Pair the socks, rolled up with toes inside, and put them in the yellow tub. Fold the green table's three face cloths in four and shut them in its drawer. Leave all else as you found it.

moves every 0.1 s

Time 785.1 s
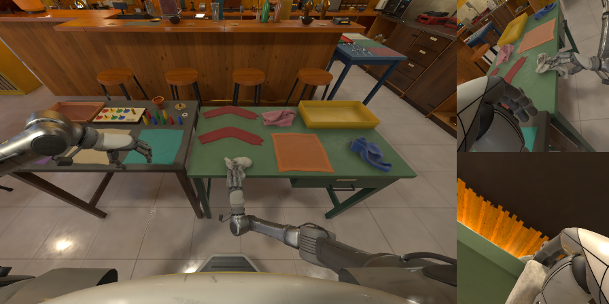C550 R504672352491509599499400509064t513516636i524592637m506599635r489599632e570641271 L414615333500600500413500450069t512492634i525406635m507407635r489406631e346565248 E500550

R501496499t498504498i500496499m500496499r500496500
R500495499t499506498i500494499m500494500r500493500
R501495499t500511497i500489498m500489499r500491500
R501496497t500511497i500488498m500487499r500490500
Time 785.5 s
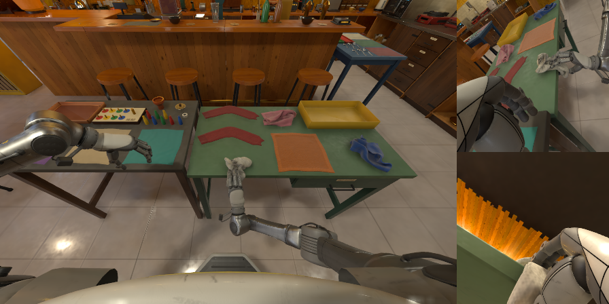C550 R504670352491509599499400509045t514525633i524583635m506590635r489590632e572641271 L414615333500600500413500450069t512492634i525406635m507407635r489406631e346565248 E500550

R501496495t500511498i500489499m500488500r500490500
R501496492499500501500t499507499i500492499m500491500r500490500
R501496491t499505499i500492499m500494500r500490500
R501496490499500500500t499503500m500495500r500491500
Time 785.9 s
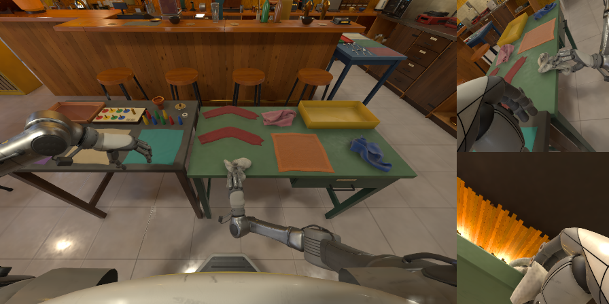C551 R504669349491510599500400510031t515530633i525576634m506579634r489578632e574642270 L414615333500600500413500450069t512492634i525406635m507407635r489406631e346565248 E500550

R501496490t499504500i500494500m500496500r500493500
R501497491499500500500t499501500i500497500
R501497492499499500500t499500500i500497500m500497500r500495499
R501496494498499500500t499502500i500497500m500497500r500495499
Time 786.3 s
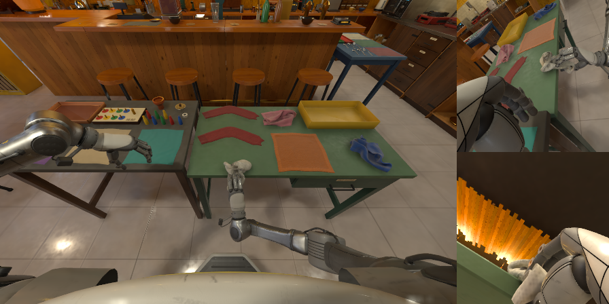C550 R504668346491512599499401512025t516532633i525571634m506575635r489572631e577642268 L414615333500600500413500450069t512492634i525406635m507407635r489406631e346565248 E500550

R501496496498500500500t500504500i500496500m500497500
R500496498498500500500t500505499i500496500m500497500
R500496499498500500500t500506498i500495499m500496499r500497500
R501495499498500500500t500507498i499495499m500496499
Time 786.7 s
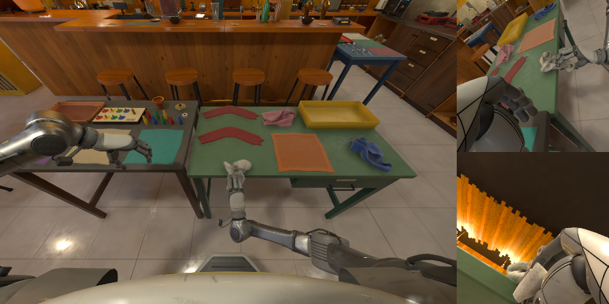C550 R503667345491515598499401515014t517538631i525566634m506570634r489568631e579642267 L414615333500600500413500450069t512492634i525406635m507407635r489406631e346565248 E500550

R501496499498500500500t500506499i499496499m500496500r500497500
R501496499498500500500t499506499i500496499m500497500
R501496499498500500500t499506499i500496499m500497500r500498500
R501496499498500500500t499505498i500496499m500497499r500497500
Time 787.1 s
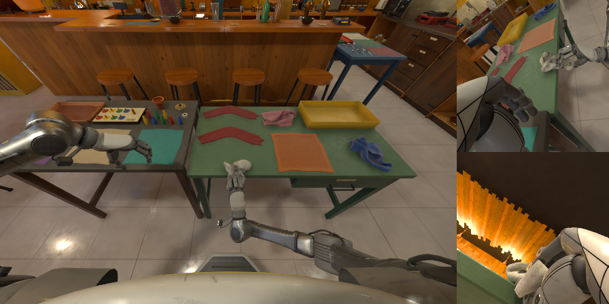C550 R504665345491519598499402519003t518545631i524562633m506566634r489565631e581641266 L414615333500600500413500450069t512492634i525406635m507407635r489406631e346565248 E500550

R501496499498500500500t499505499i500496500m500497500
Rt499504499r500497500
R501498499t499505499i499495499m500498500
R501499500500500500500t500506498i499494498m500497499r500497500
Rt500507498
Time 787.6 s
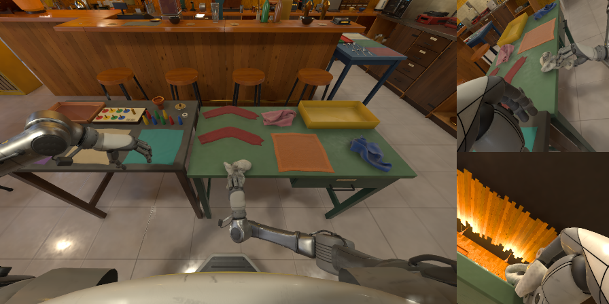C550 R504665345491520598499402520001t518545631i524561634m506563634r489561631e582641265 L414615333500600500413500450069t512492634i525406635m507407635r489406631e346565248 E500550

Rt500507498
Rt500507498i499494498m500498500r500499500
Rt500507498i499493498r500499500
Rt500507498m500497500
Rt500508497i499492498r500498500
Rt500509497m500497499
Rt500509497i499492498m500497499r500498500
Rt500510497i499491497m500496499
Rt500510496r500498500
Rt500511496
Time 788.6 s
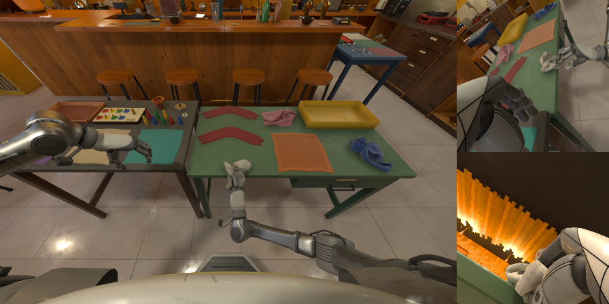C550 R504665345491520598499402520000t518545632i525560635m506561635r489557631e582641266 L414615333500600500413500450069t512492634i525406635m507407635r489406631e346565248 E500550

Rt500511496i498491497
Rt500511496m500496498
Rt500511496
Rt501511496r500499500
Rt501511496
R501497499499500500500t501511496
R501493500498500500500t501511496
R501488501497500500500t501511496
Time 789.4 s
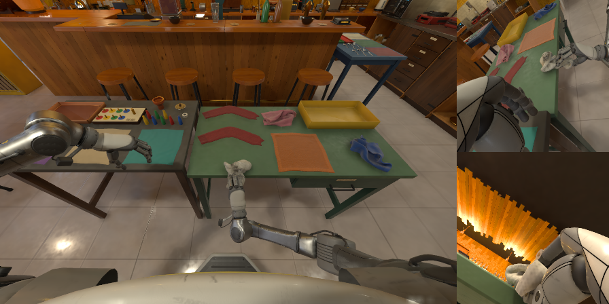C550 R504664345491522597499402522000t518545633i524560635m506560634r489556631e583641265 L414615333500600500413500450069t512492634i525406635m507407635r489406631e346565248 E500550

R501483502497500499500t501511496
R500479503495500499500t501511496
R501474505494500499500t501511496
R501471507494500500500t501511496
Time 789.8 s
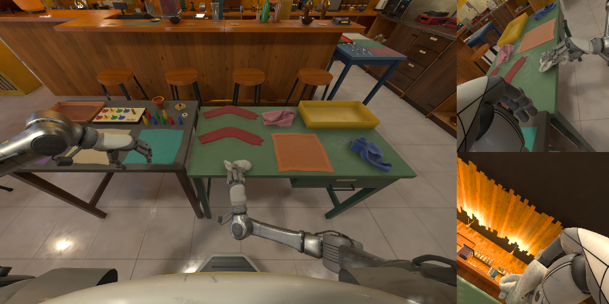C550 R504656347492529595497404529000t518545633i524560635m506560634r489556631e587640265 L414615333500600500413500450069t512492634i525406635m507407635r489406631e346565248 E500550

R501470508495499500500t501511496e510495506
R502471509495500500500t501511496e509495508
R502472511496500499500t501511496e506496508
R501472513496500499500t501511496e503497507
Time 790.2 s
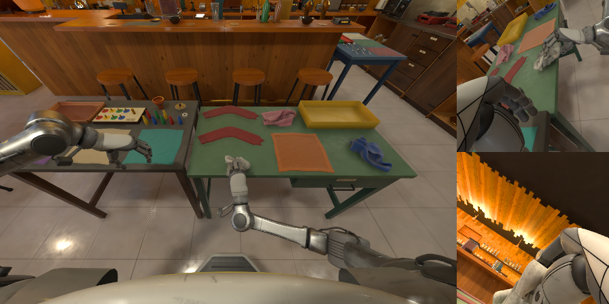C550 R504644351491537593496407536000t518545633i524560635m506560634r489556631e591638267 L414615333500600500413500450069t512492634i525406635m507407635r489406631e346565248 E500550

R501472514496500500500t501511496e501496508
R501472513496500500500t501511496
R502472514496500500500t501511496
R502472513495500500500t501511496
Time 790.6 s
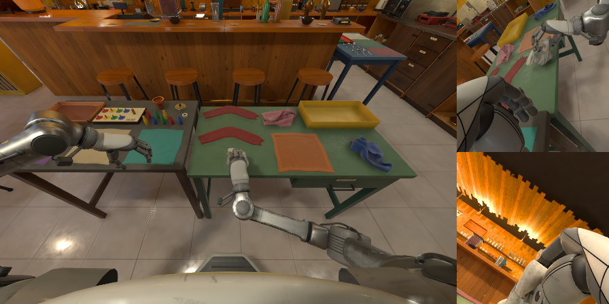C550 R504634357492543590496410542000t518545633i524560635m506560634r489556631e591637270 L414615333500600500413500450069t512492634i525406635m507407635r489406631e346565248 E500550

R502472513495500500500t501512496
R502472511496500500500t501512496
R502472509496500500500t501512496i499490497e497496514
R502471507497500500500t501512495i499490496r500499500
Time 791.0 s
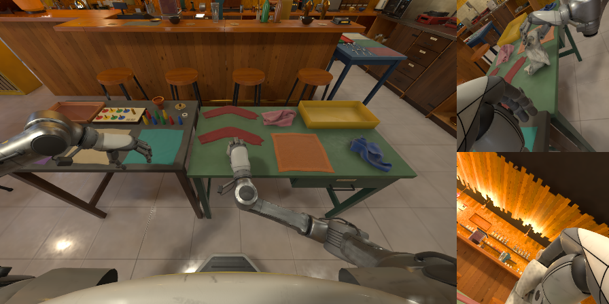C550 R504623362491549587496413549000t518545633i524560636m506560634r489556631e590635274 L414615333500600500413500450069t512492634i525406635m507407635r489406631e346565248 E500550

R502471506498500499500t501512495m500495498
R502471506t501512495i498490496m500495499
R502471505499501500500t501512496
R502471504t501512495e494494516
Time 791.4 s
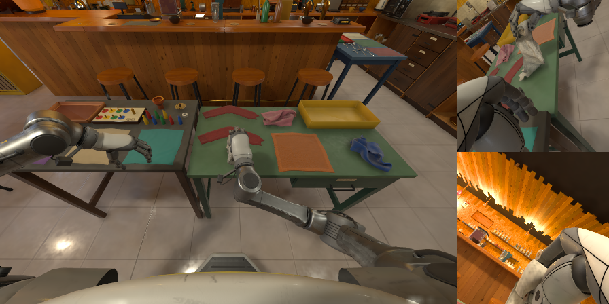C551 R505611365492551585495414551000t518545633i525560635m506560635r489555631e589634279 L414615333500600500413500450069t512492634i525406635m507407635r489406631e346565248 E500550

R501470504499500500500t501512495e495492518
R502470505499500500500t501513495e495491518
R502470505499500500500t501513495
R502471504499500500500t501513495
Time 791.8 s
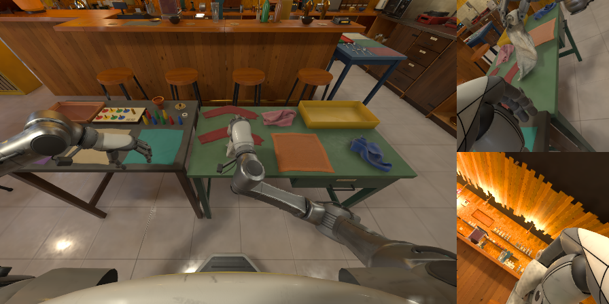C551 R505599367492553584495415553000t518545633i525559635m506559635r489555631e587631286 L414615333500600500413500450069t512492634i525406635m507407635r489406631e346565248 E500550

R503471503t501513495
R503470503499500500500t501513495e493489520
R502470503t501513495e493488521
R502469503499501500500t501513495e491487521
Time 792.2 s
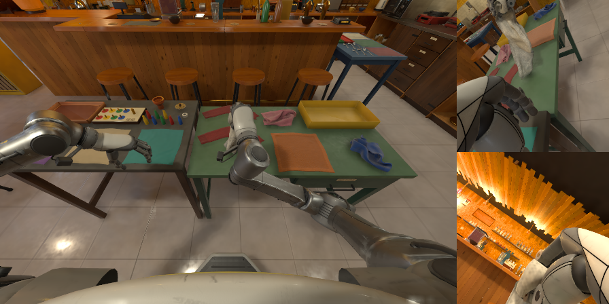C551 R506587369492555583495416554000t518545633i525559635m506559635r489555631e584627293 L414615333500600500413500450069t512492634i525406635m507407635r489406631e346564248 E500550

R502469502499501500500t501513495e490487520
R503469501499500500500t501513495e491486520
R503469501499500500500t501513495e491486520
R503470501499500500500t501513495e490485520
